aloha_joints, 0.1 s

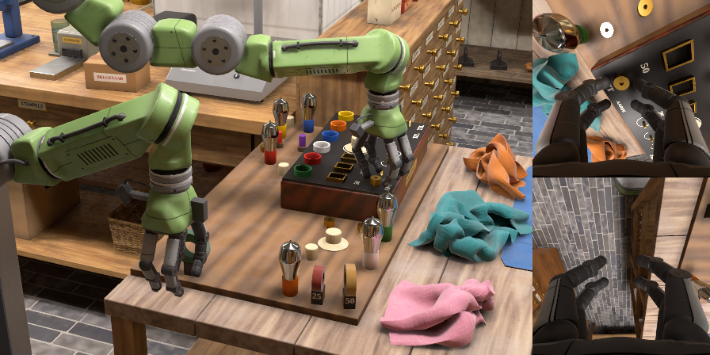R joints -2 -15 89 40 116 152 29, 503 -180 152, 0 0 -100, 0 100 0, 40, tips 18 -28 146, 18 28 146, -18 28 146, -18 -28 146. L joints 16 46 32 18 34 -113 -3, 668 379 107, 3 6 -100, -91 41 0, 31, tips 18 24 147, 18 -23 147, -18 -24 146, -18 23 146. Torso joints 748. Base. Camera 1036 -1121 821, -34 84 -43, 93 38 0
[0.277, 0.803, 0.551, 0.313, 0.597, -1.980, -0.056, 0.25, 0.018, 0.024, 0.147, 0.018, -0.023, 0.147, -0.018, -0.024, 0.146, -0.018, 0.023, 0.146, -0.042, -0.265, 1.558, 0.705, 2.027, 2.659, 0.498, 0.31, 0.018, -0.028, 0.146, 0.018, 0.028, 0.146, -0.018, 0.028, 0.146, -0.018, -0.028, 0.146, 0.748, 0.000, 0.000, 0.000]

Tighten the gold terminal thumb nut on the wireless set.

[0.278, 0.816, 0.598, 0.208, 0.574, -1.962, 0.424, 0.25, 0.018, 0.025, 0.147, 0.018, -0.024, 0.147, -0.018, -0.023, 0.146, -0.018, 0.023, 0.147, -0.041, -0.265, 1.558, 0.705, 2.027, 2.659, 0.498, 0.32, 0.018, -0.028, 0.146, 0.018, 0.028, 0.147, -0.018, 0.028, 0.147, -0.018, -0.028, 0.147, 0.748, 0.000, 0.000, 0.000]
